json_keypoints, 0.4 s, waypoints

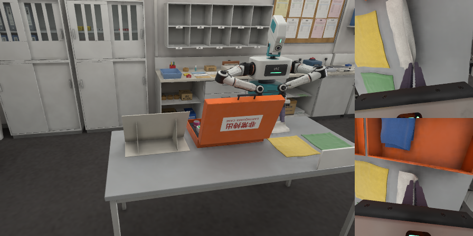R 395 -234 61, 32 0 -95, -95 0 -32, 6. L 395 -36 62, 31 0 -95, -95 0 -31, 7. Base. Camera 1871 -1205 823, -89 19 -41, 20 98 1
{"right": {"points": [357.4, -234.6, 175.2, 407.6, -234.4, 65.5, 383.3, -234.5, 57.4]}, "left": {"points": [358.0, -35.2, 176.1, 382.6, -35.7, 57.9, 408.2, -35.6, 66.3]}, "base": [0.0, 0.0, 0.000]}

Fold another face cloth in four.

{"right": {"points": [317.9, -235.0, 147.3, 375.8, -234.7, 41.4, 352.1, -234.7, 31.6]}, "left": {"points": [317.8, -35.5, 147.1, 352.2, -35.3, 31.4, 375.9, -35.2, 41.4]}}
